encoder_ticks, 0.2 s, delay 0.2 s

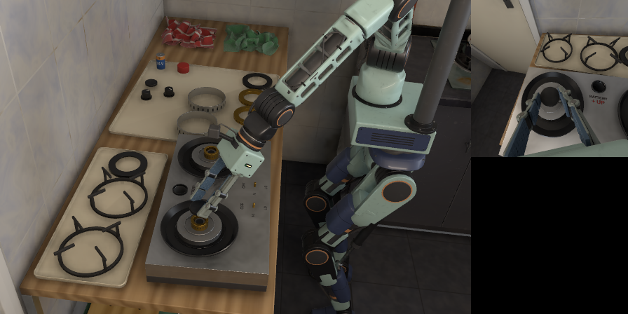R joints -78 42 -30 96 9 16 23, 460 516 966, 50 28 -82, 49 -87 0, 44. Torso joints 377. Base. Camera 302 1352 1785, 8 -78 -62, -99 -14 5
1164,2522,1710,3137,2152,2225,2305,44,377,0,0,2048

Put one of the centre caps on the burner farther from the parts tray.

1161,2535,1712,3132,2155,2218,2312,38,377,0,0,2048
